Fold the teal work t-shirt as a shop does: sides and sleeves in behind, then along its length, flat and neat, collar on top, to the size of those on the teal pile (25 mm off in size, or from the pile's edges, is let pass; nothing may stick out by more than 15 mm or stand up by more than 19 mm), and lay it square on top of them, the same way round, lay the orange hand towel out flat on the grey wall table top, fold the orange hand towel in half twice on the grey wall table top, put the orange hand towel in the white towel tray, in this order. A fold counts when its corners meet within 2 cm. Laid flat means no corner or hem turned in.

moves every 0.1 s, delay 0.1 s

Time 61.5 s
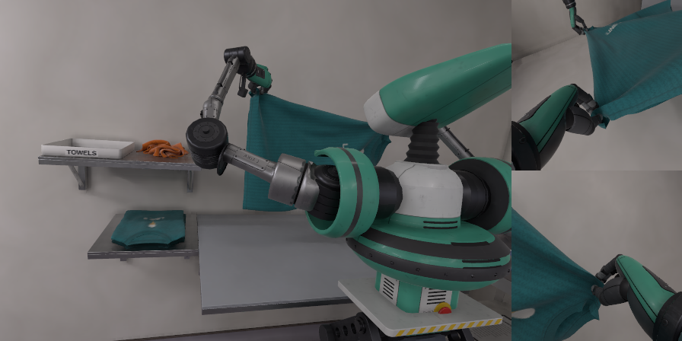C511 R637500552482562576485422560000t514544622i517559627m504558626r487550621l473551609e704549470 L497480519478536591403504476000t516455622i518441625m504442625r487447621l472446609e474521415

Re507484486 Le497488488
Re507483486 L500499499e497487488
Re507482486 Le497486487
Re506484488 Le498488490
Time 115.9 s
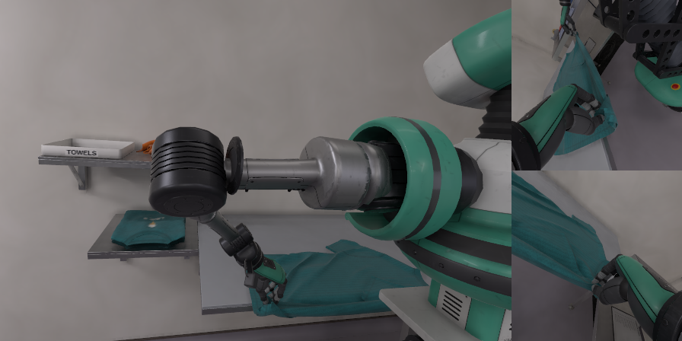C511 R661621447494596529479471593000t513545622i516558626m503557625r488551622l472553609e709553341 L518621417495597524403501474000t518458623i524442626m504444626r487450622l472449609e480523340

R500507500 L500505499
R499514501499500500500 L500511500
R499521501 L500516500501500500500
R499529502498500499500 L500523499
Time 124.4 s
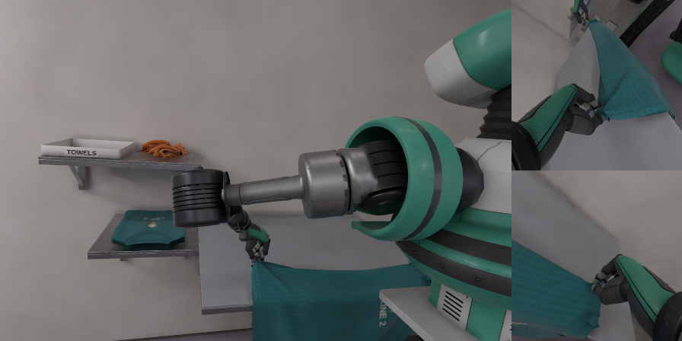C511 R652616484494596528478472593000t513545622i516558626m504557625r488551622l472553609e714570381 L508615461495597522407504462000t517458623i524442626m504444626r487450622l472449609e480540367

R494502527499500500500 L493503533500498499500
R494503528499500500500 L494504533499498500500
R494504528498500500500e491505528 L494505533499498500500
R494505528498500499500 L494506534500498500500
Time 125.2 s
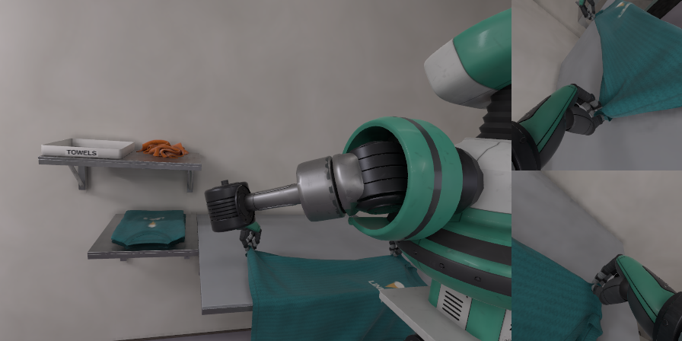C511 R647620506495597522478477595000t513545622i516558626m504557625r488551622l472553609e705576403 L502620488496598520410505458000t517458623i524442626m504444626r487450622l472449609e492550393

R495506523498500499500 L495506527499499500500
R496505518 L496505522
R497503512 L497504515
R498502507500500500500 L498503508500499501500
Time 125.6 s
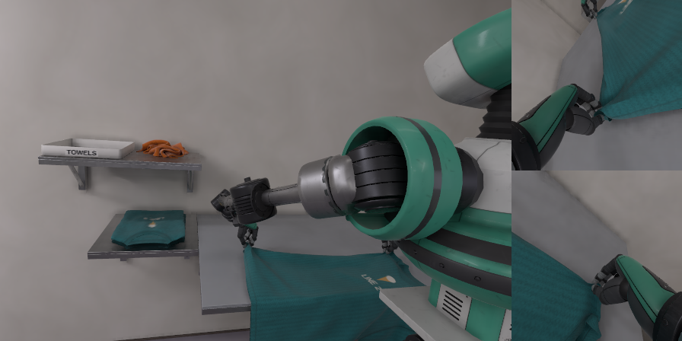C511 R645623516496598519478480596000t513545622i516558626m504557625r488551622l472553609e698577411 L500622499497598519410505457000t517458623i524442626m504444626r487450622l472449609e505550409

L498501503
R500499501
hold
hold
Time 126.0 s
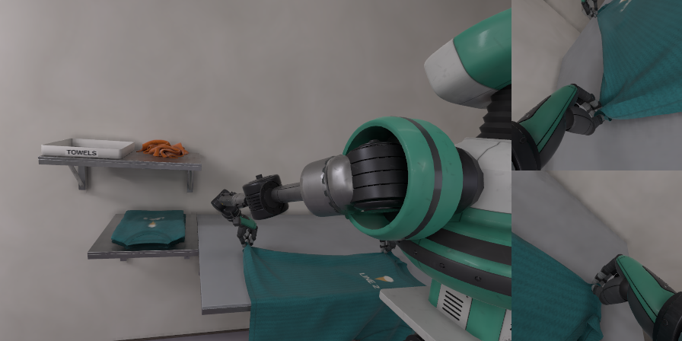C511 R644623517496598519478480596000t513545622i516558626m504557625r488551622l472553609e697578413 L499623502496598519410505456000t517458623i524442626m504444626r487450622l472449609e510549414

hold
hold
hold
hold
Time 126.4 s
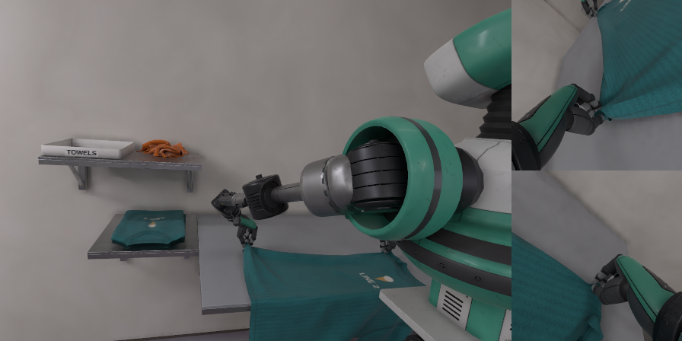C511 R644623518496598519478480596000t513545622i516558626m504557625r488551622l472553609e697578413 L499623502496598519410505456000t517458623i524442626m504444626r487450622l472449609e510549414

hold
hold
hold
hold
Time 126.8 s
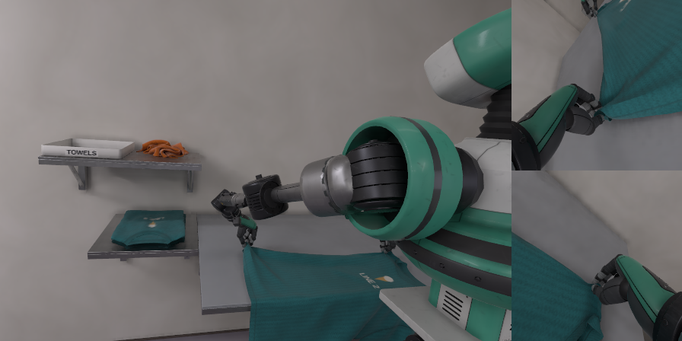C511 R644623517496598519478480596000t513545622i516558626m504557625r488551622l472553609e697578413 L499623502496598519410505456000t517458623i524442626m504444626r487450622l472449609e510549414

hold
hold
hold
hold
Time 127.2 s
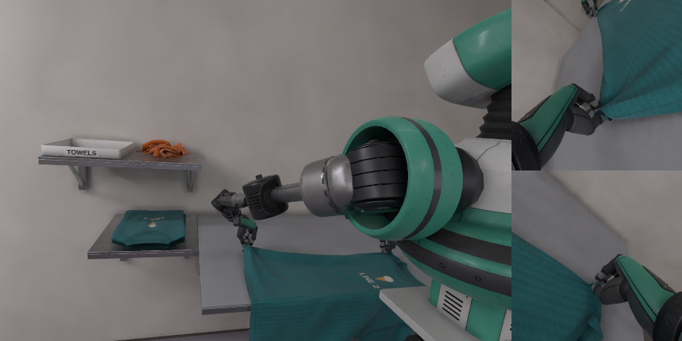C511 R644623517496598519478480596000t513545622i516558626m504557625r488551622l472553609e697578413 L499623502496598519410505456000t517458623i524442626m504444626r487450622l472449609e510549414

hold
hold
hold
hold
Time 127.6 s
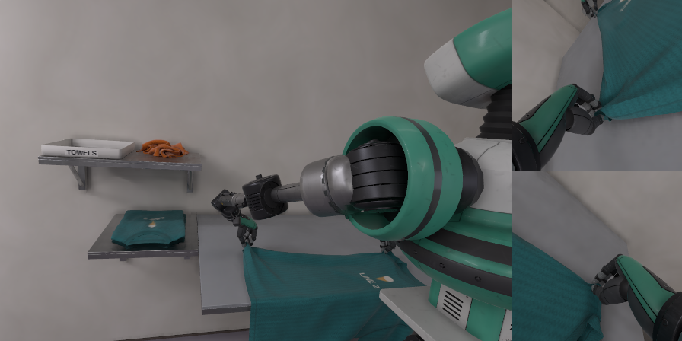C511 R644623517496598519478480596000t513545622i516558626m504557625r488551622l472553609e697578413 L499623502496598519410505456000t517458623i524442626m504444626r487450622l472449609e510549414

hold
hold
hold
hold
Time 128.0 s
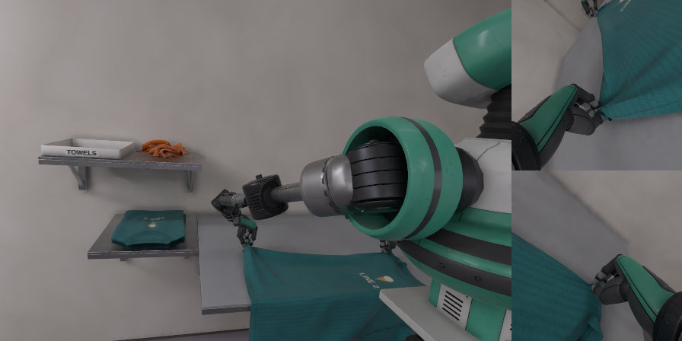C511 R644623517496598519478480596000t513545622i516558626m504557625r488551622l472553609e697578413 L499623502496598519410505456000t517458623i524442626m504444626r487450622l472449609e510549414

hold
hold
hold
hold
hold
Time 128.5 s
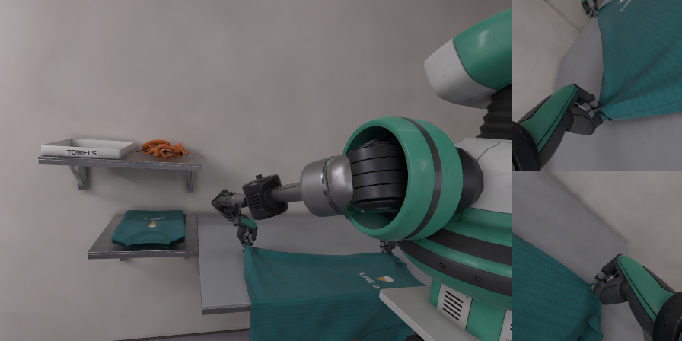C511 R644623517496598519478480596000t513545622i516558626m504557625r488551622l472553609e697578413 L499623502496598519410505456000t517458623i524442626m504444626r487450622l472449609e510549414

hold
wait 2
B501500500
B507500500
B515500500
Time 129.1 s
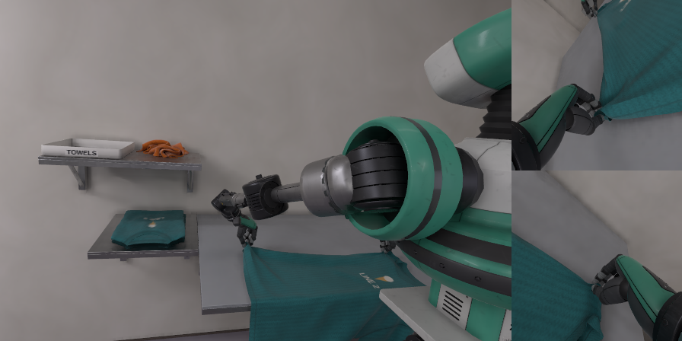C511 R644623518496598519478480596000t513545622i516558626m504557625r488551622l472553609e697578413 L499623502496598519410505456000t517458623i524442626m504444626r487450622l472449609e510549414

B524500500
B530500500
B536500500
B538500499
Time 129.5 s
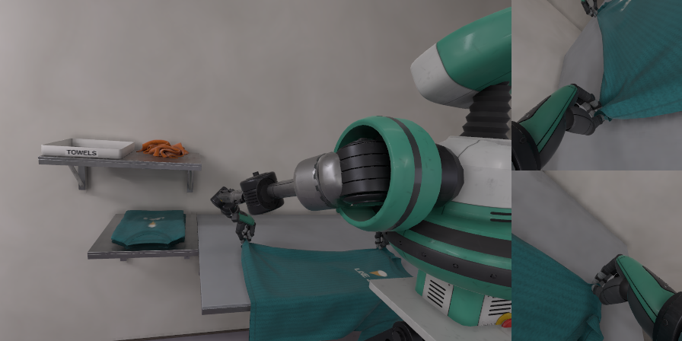C511 R642623527496598519478480596000t513545622i516558626m504557625r488551622l472553609e695578421 L497623512496598519410505456000t517458623i524442626m504444626r487450622l472449609e508549422

B538500499
L500499500 B535500500
B531500500
B526500500
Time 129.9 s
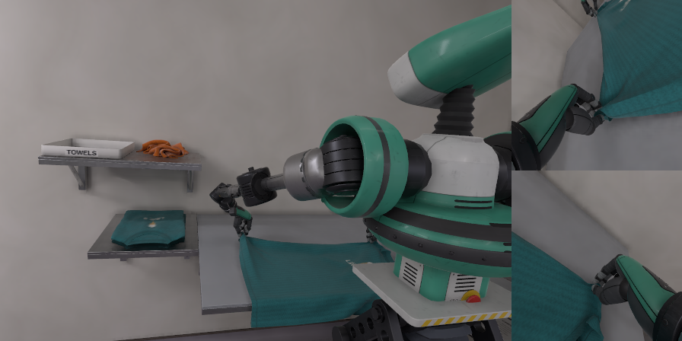C511 R639623542496598519478481596000t513545622i516558626m504557625r488551622l472553609e692578435 L493623527496598519410505456000t517458623i524442626m504444626r487450622l472449609e505549437

B518500500
B510500500
hold
hold
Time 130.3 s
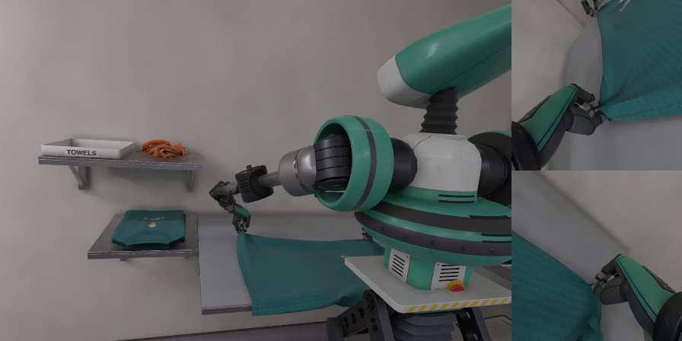C511 R637624549496598519478481596000t513545622i516558626m504557625r488551622l472553609e690578443 L492623533496598519410505456000t517458623i524442626m504444626r487450622l472449609e503549445

hold
hold
hold
hold
